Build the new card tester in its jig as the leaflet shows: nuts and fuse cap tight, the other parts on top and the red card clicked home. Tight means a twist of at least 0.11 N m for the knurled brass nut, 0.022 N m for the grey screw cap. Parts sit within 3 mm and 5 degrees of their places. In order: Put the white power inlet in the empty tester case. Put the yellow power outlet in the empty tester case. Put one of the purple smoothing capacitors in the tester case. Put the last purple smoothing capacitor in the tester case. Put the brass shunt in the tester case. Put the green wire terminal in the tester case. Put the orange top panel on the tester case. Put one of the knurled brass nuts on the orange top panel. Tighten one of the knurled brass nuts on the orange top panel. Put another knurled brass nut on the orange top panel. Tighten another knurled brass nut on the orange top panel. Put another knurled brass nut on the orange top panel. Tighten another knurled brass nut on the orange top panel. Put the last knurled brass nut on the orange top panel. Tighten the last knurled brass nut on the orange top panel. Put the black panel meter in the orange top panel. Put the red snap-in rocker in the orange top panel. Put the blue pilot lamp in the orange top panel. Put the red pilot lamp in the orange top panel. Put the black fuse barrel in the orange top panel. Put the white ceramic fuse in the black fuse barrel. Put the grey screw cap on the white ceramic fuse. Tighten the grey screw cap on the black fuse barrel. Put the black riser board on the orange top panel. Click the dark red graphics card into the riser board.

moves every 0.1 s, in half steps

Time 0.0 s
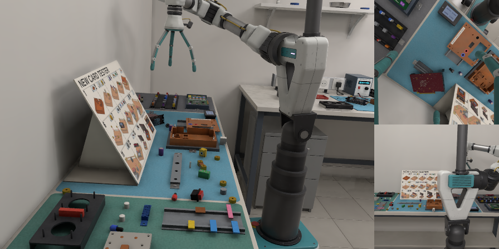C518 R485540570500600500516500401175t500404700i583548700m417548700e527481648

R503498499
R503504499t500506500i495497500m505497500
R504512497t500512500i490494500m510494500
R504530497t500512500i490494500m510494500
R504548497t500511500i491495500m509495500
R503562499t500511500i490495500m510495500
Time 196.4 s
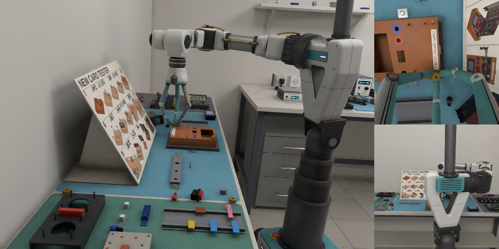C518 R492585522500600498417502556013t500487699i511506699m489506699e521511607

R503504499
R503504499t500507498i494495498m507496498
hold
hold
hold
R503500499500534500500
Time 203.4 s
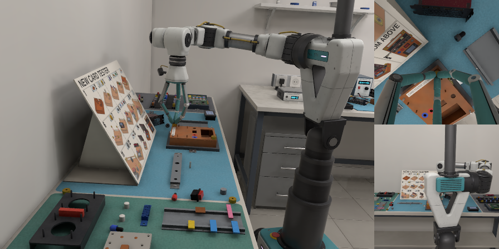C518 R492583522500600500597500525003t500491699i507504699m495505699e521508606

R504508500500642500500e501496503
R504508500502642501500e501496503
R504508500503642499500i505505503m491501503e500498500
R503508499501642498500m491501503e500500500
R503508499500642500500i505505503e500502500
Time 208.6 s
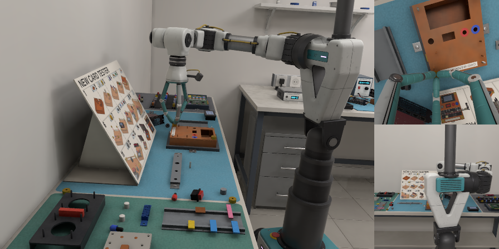C518 R492583521500600499426500433004t500491699i507503699m492504699e521511606

R503508499500616500500
R503508499501632498500i500502501m501501501e501500503
R503508499501640498500e501498503
R503508499501642498500i500503501e501498503
R503508499501642498500e501502503
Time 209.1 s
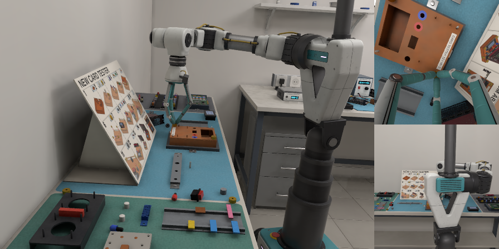C518 R492583521500600500403500523004t500491699i507503699m493505699e521510606

R503508499500642500500e501502503
R503508499500642500500i500504501e501502503
R503508499500642500500e501502503
R503508499500642500500m501499501e501502503
R503508499500642500500e501504503
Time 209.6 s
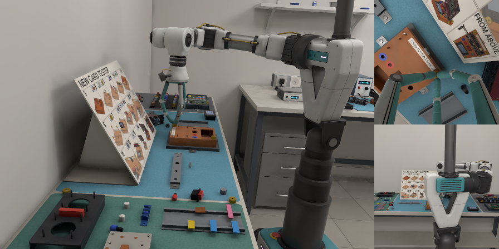C518 R492583522500600500469500595004t500491699i507504699m493505699e521510606

R503508499500642500500e501504503
R503508499500642500500i501503501m500498501e501504503
R503510499500642500500e501502503
R503508499500642500500e501502503
R503508499500642500500i501503502e501502503
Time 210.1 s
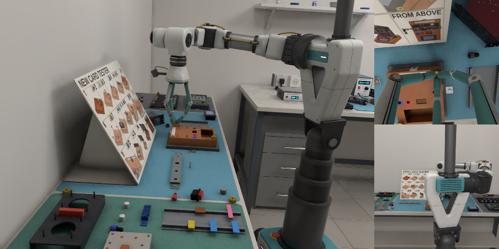C518 R492583522500600500565500576004t500491699i507505699m494505699e521509606

R501508498500642500500e501502503
R501508498500642500500e501500503
R503510499500642500500m499497501e500500500
R503510499501642498500i501502501e501502503
R503510499501642498500e501502503
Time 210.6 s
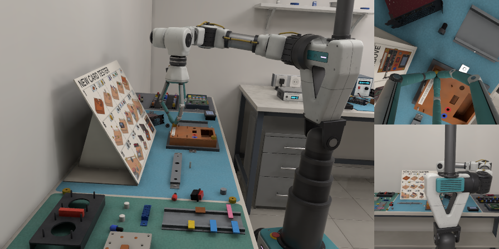C518 R493583521500600500599500483003t500491699i507504700m494504700e521508606

R500510500500642500500i501503501e501502503
R500510500500642500500m498498501e503496504
R502510501500642500500e503496504
R502510501501642498500m497498501e500502500
R502510501501638498500e501500503
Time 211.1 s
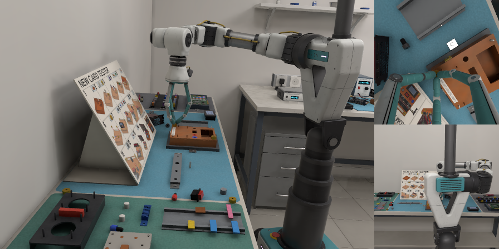C518 R492583521500600499537499407003t500491699i507504699m494504699e521506606

R502508501501620498500m497498501e500500500
R502508501503598499500e501502503
R504508500503562499500
Ri502503502m497498501
hold
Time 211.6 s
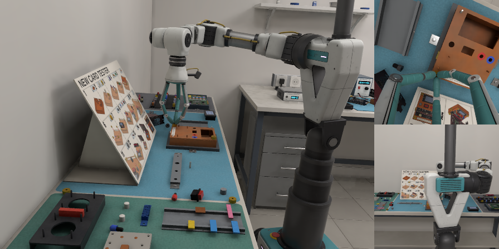C518 R492583521500600500484500401003t500491699i507504699m493504699e521506605

hold
R502508501500502500500m497499501
hold
Ri503504501
hold
R502502501
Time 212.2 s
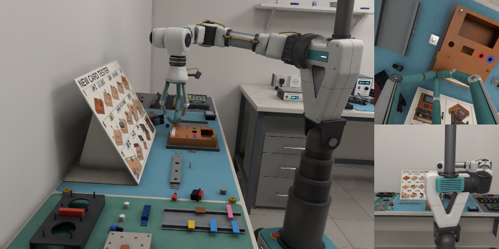C518 R492583521500600499483499401003t500491699i507504699m493504699e521506606

R502496501503498499500i503504502
R503494499502476501500m496499501
R503496499500448500500
R505496498500412500500i502501501m501501500
R504498500500386500500i499498499m503501499
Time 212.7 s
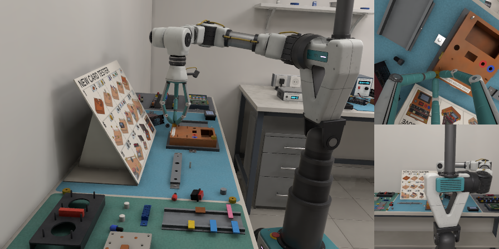C518 R492583522500600500501500400008t500491699i509508701m490503700e521506606

R504498497500370500500i498497498m503501499
R504498497500364500500e501502503
R503498499500362500500
R501498498500360500500
R501498498500360500500
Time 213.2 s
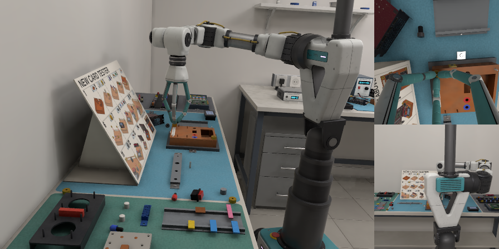C518 R492583522500600500583500444004t500491699i508505699m493504699e521507606

R501498498500360500500
R503498499499360502500
R504498497499360502500
R503498499499362502500e501502503
R503498499500362500500
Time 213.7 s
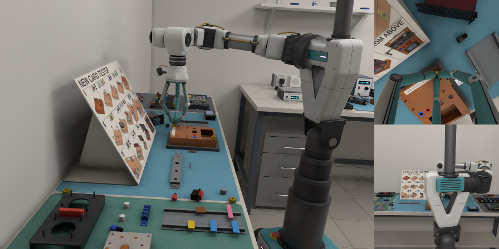C518 R492583522500600500586500551004t500491699i508505699m493504699e521509606

R503498499500362500500
R503498499500360500500
R503498499500360500500
R503496499500360500500
R504498497499362502500e501502503
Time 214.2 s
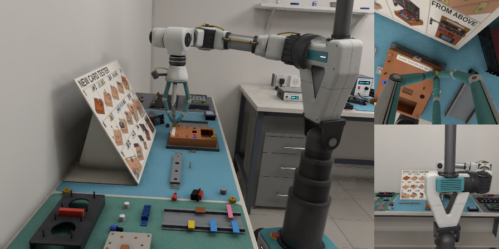C518 R492583522500600500501500600004t500491699i508505699m493504699e521510606

R504498497499362502500
R503498499500362500500
R501496498500360500500
R501498498500360500500
R501500498500360500500
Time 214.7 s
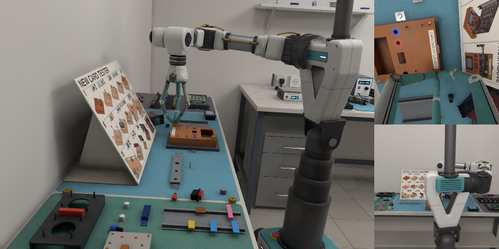C518 R492583522500600500415500552004t500491699i508505699m493504699e521511606

R503498499500360500500e501502503
R503498499500362500500
R503496499500362500500
R503498499500364500500
R501498498500380500500
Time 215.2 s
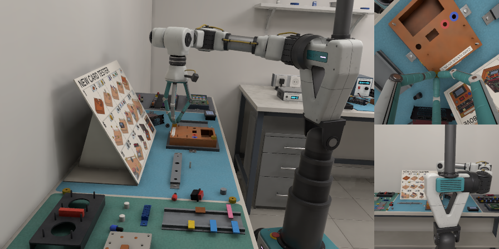C518 R492583522500600500411500455004t500491699i508505699m493504699e521511606

R501500498500404500500
R504504497500442500500
R504512497500476500500
R503510499500516500500e501502503
R503510499502552501500e501500503
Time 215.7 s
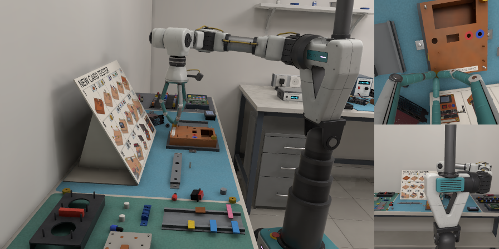C518 R492583521500600499438500422004t500491699i507504699m492503699e521512606

R503508499502590501500i500500501e501500503
R503508499500616500500t500501499e501504503
R503508499500632500500t500505498i495497498m505497498e501504503
R502508501501640498500t500507497i493497497m507496497e501504503
R503508499501642498500t500507498e501504503
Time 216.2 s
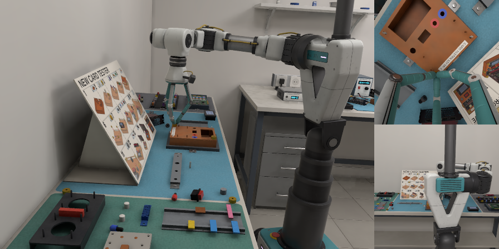C518 R492584521500600500400500491000t500493699i506502698m495503697e521511606

R503506499500642500500e501502503
R503506499500642500500
R502506501500642500500
R502506501500642500500
R502506501500642500500e503496504
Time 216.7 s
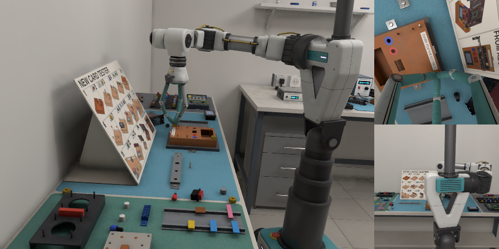C518 R492584521500600499441501581000t500493698i505502697m496503697e521511606

R502506501500642500500
R502506501501642498500
R502506501501642498500
R503506499501642498500
R503506499503642499500
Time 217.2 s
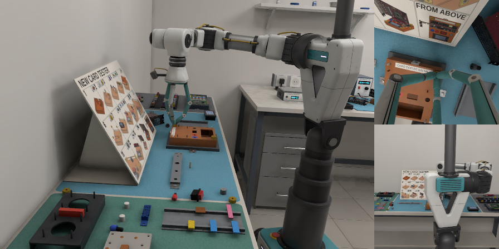C518 R492584521500600499529501596000t500494698i505502697m496503697e521510606

R504506500503642499500e500496500
R504506500502642501500
R504506500500642500500
R504506500500642500500
R504504500501642498500
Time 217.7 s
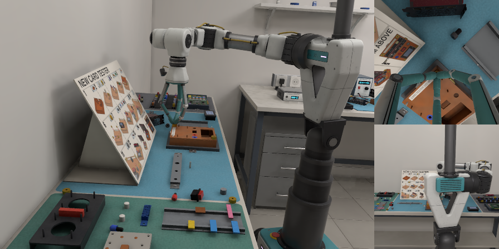C518 R492584522499600500597501524000t500494698i506502697m496503697e521509606

R503504499501642498500
R504504497501642498500e500496500
R504504497500642500500
R504504497500642500500
R504504497500640500500
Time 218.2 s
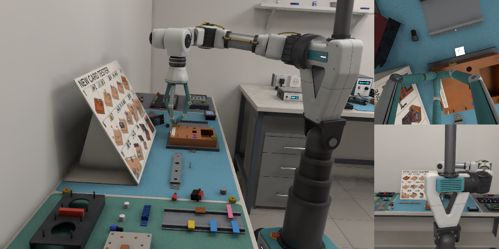C518 R492584522500600500563500422000t500494698i506502697m496503697e521508606

R504504497500638500500
R504504497500620500500
R504504497500598500500e501500503
R504504497500562500500
hold
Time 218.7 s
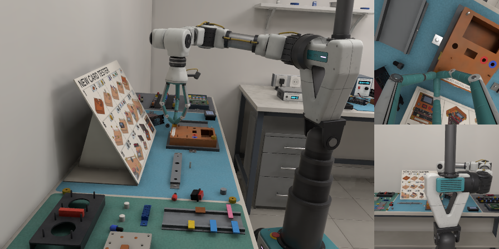C518 R492584522500600500491500400000t500494698i506502697m496503697e521508606

hold
hold
hold
R502498496
R502492496500498500500
R502490496500476500500
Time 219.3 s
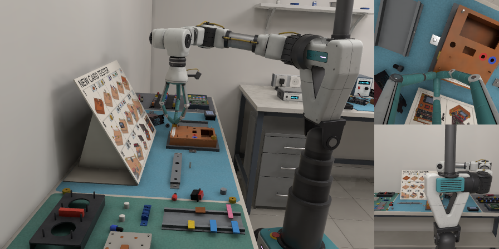C518 R492583522500600500484500401000t500493699i505502697m496503697e521507605

R504492497500448500500t500504499i496499499m503498499
R504494497500412500500t500504499i495498499m504497499
R503498499500386500500t500497501i502502502m497501502e501506503
R503498499500370500500
R503498499500364500500
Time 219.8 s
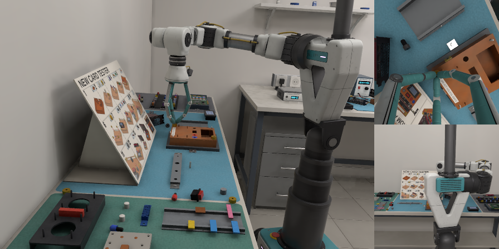C518 R492583522500600500553500415003t500492699i507504699m493504699e521508606

R503498499500362500500
R503498499500360500500e501504503
R503498499500360500500
R503498499500360500500
R504498497500360500500
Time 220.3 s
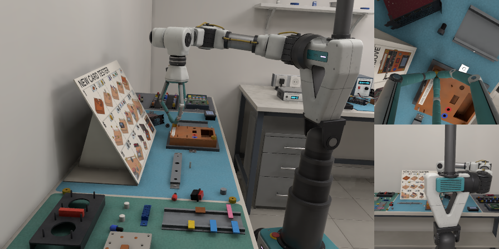C518 R492583522500600500600500502004t500491699i507504699m493504699e521509606

R501498498500360500500
R503498499500362500500e501502503
R503498499499362502500
R503498499499362502500
R503498499500360500500
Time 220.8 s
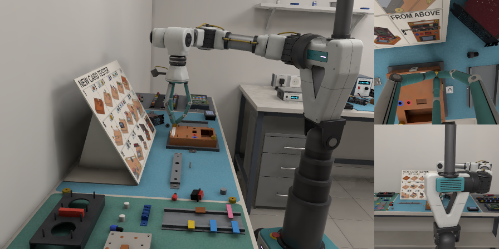C518 R492583522500600500559500581004t500491699i507504699m493504699e521510606

R503498499500360500500
R502498496500360500500
R502498496500360500500e501502503
R503498499500360500500
R503496499500362500500
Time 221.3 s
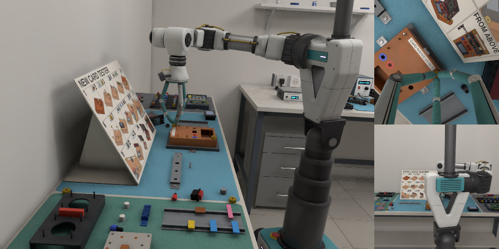C518 R492583522500600500451500587004t500491699i507504699m493504699e521510606

R503498499500362500500
R503498499500362500500
R501498498500360500500
R501498498500360500500e501502503
R503498499500360500500
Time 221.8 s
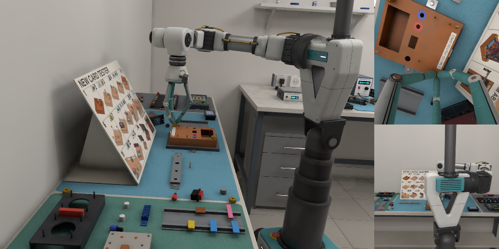C518 R492583522500600500400500503004t500491699i507504699m493504699e521512606

R503498499500360500500
R504496497500364500500
R503498499500382500500
R503500499500406500500
R503506499500442500500
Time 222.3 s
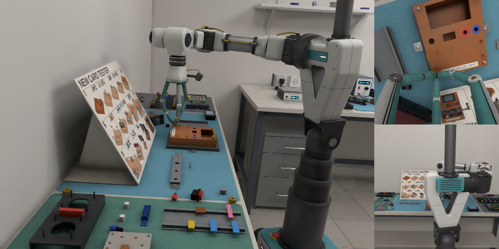C518 R492583522500600500433500425004t500491699i507504699m493504699e521512606

R504510497500476500500
R502510496500516500500
R503510499500550500500e501500503
R503508499500588500500
R503508499501616498500
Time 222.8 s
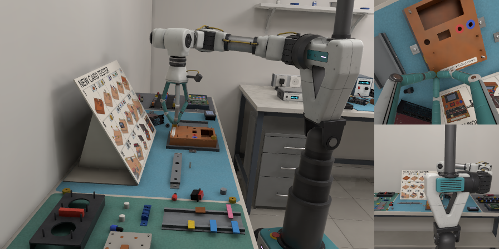C518 R492583522500600499417499445003t500491699i507503699m493504699e521512606

R503508499501634498500m500501501
R503508499501640498500
R503508499500642500500i501502502m500501502
R503508499500642500500e501500503
R503508499500642500500i501503502e501500503
